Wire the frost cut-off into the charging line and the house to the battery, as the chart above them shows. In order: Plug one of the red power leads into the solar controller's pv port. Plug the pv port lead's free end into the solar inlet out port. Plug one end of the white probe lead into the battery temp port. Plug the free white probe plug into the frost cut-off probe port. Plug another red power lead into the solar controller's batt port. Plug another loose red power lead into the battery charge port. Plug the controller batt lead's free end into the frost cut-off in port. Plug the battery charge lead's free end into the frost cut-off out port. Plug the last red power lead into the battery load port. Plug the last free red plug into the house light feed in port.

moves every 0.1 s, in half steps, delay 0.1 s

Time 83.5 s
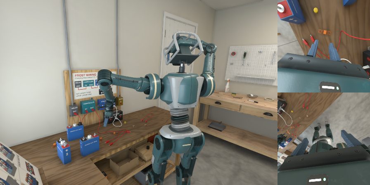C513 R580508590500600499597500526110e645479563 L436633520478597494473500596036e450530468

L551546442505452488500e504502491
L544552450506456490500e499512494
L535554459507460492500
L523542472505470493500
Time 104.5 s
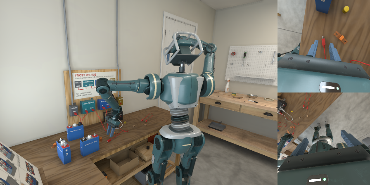C513 R580508590500600499597500526110e645479563 L444650514474593476432500573037e444544479

L497544499
L497542499
L499534498
L500522500
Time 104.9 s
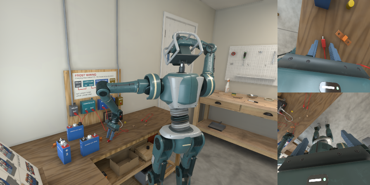C513 R580508590500600499597500526110e645479563 L444658514474593476432500573037e443551482

L500510500
L500502500
L500500500
L500500500500500500463
hold
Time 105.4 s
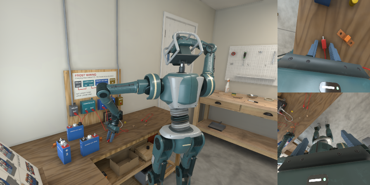C513 R580508590500600499597500526110e645479563 L444662514474593476432500573037e443553483

hold
hold
hold
hold
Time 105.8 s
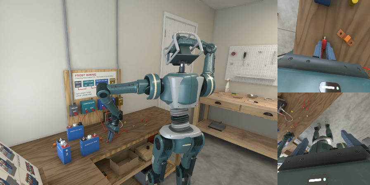C513 R580508590500600499597500526110e645479563 L444662514474593476432500573014e443553483

hold
hold
L499488503
L499474507500504500500
L497454520500518500500
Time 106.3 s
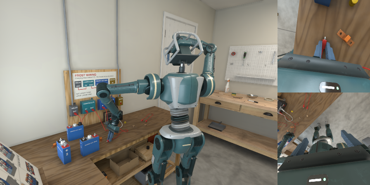C513 R580508590500600499597500526110e645479563 L443661514474593476432500573013e443552483

L494438532500530500500
L492430549500542500500
L491430564500552500500
L487434577500556500500
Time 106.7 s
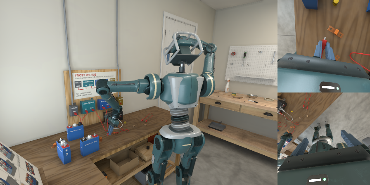C513 R580508590500600499597500526110e645479563 L443651519470593480445500583013e444546480

L485442583500554500500
L482450586500550500500
L480456590500548500500
L479460593500546500500
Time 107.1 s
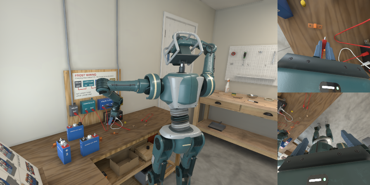C513 R580508590500600499597500526110e645479563 L440637537464593494483500599013e444545480

L480466594500542500500
L481468596500540500500
L483468597500542500500e493530542
L491468598500542500500
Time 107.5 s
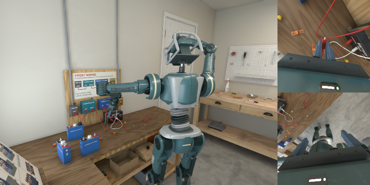C513 R580508590500600499597500526110e645479563 L435628557465593505516500599013e443552486

L495466598500542500500
L499468593500542500500
L503472591502544499500
L500486581503540501500
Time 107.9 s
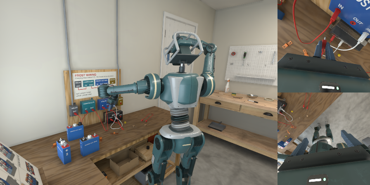C513 R580508590500600499597500526110e645479563 L433621578468594516546501589013e442558498

L495498568501536502500
L491506548500528500500
L492510527500516500500
L494506510501508502500
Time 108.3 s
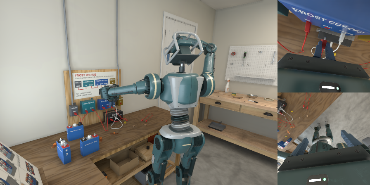C513 R580508590500600499597500526110e645479563 L432619596475594525571500570013e443562507

hold
hold
hold
L500502500
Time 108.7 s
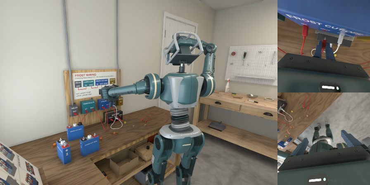C513 R580508590500600499597500526110e645479563 L432619597475593526573501568013e443563508

hold
hold
hold
hold
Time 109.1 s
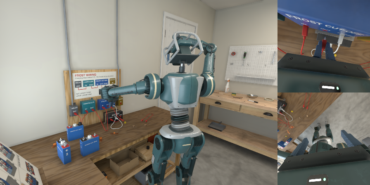C513 R580508590500600499597500526110e645479563 L432620597475593526573501568013e443563508

hold
hold
hold
hold
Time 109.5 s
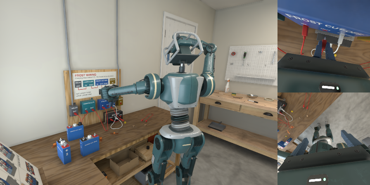C513 R580508590500600499597500526110e645479563 L432620597475593526573501568013e443563508

hold
L489500506
L481500510
L478500514
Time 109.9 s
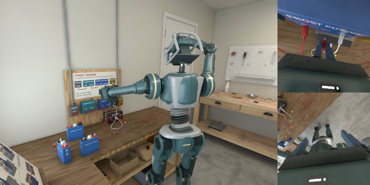C513 R580508590500600499597500526110e645479563 L431620597475593526573501568013e444563509

L479500516
L481500519
L483498520
L483498518e502498517
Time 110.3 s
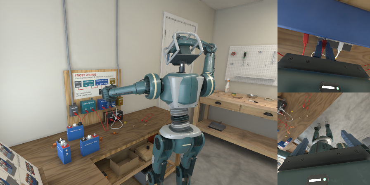C513 R580508590500600499597500526110e645479563 L427620600476594525573501568013e444564512

L483498518e501494511
L484498517
hold
hold
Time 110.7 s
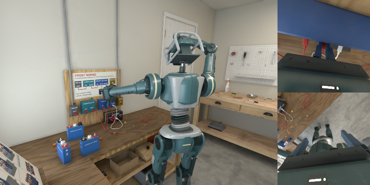C513 R581508589500600500597501526110e645479563 L426620601477594524574501567013e445564514

hold
hold
hold
hold
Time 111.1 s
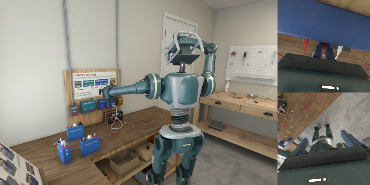C513 R581508589500600500597501526110e645479563 L426620601477594524574501567013e445564514

hold
L493500508
L500502500
L502502499
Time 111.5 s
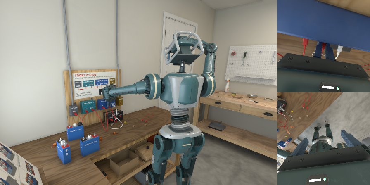C513 R581508590500600499597501526110e645479563 L426620601476594524574501568013e444564514

L502502499
hold
hold
L502502499500500500518
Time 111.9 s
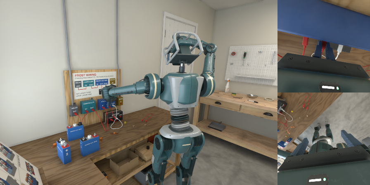C513 R580508590500600499597500525110e645479563 L426620601475593526573501568013e444563512

hold
hold
hold
hold
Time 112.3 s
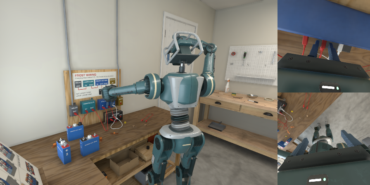C513 R580508590500600499597500526110e645479563 L426621601475593526573501568031e444563512

hold
L504488498500500500505
L513478495500496500500
L532474497500486500500
L550480501500476500500
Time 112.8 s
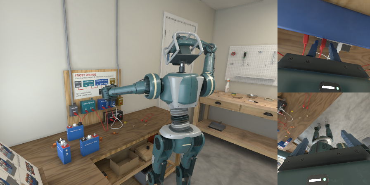C513 R580508590500600499597500526110e645479563 L427618600474593526573501569036e444563512

L568498509500464500500
L582516518500454500500
L590526520500450500500
L591530522500448500500
